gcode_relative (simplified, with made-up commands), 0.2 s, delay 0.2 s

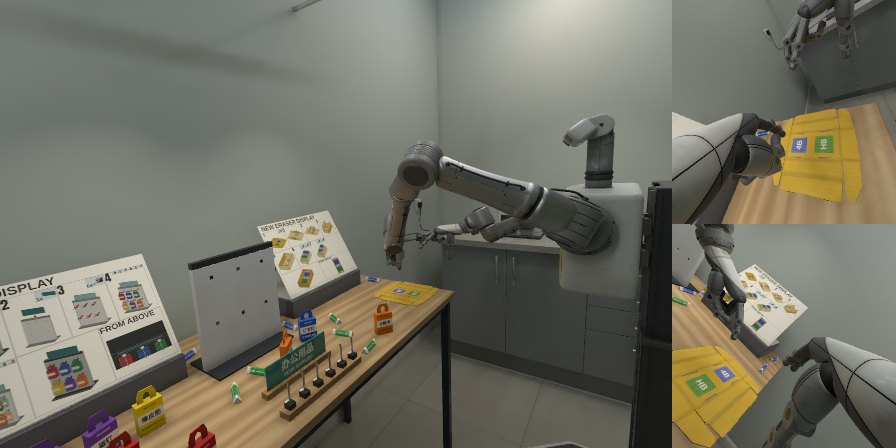R 605 -147 154, 41 7 -91, 87 27 41, 104, tips 9 -10 133, 26 112 135, 6 113 135, -10 43 71. L 660 80 117, 0 0 -100, -58 82 0, 0, tips 27 -86 102, 31 -118 131, 5 -43 70, -11 -40 63. Base. Camera 5 1235 553, 62 -76 -17, -78 -62 -7

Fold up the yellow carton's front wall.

T1 G91 G1 X-0.5 Y-0.8 Z-2.2 A0.0 B0.2 C-0.5 S103.7
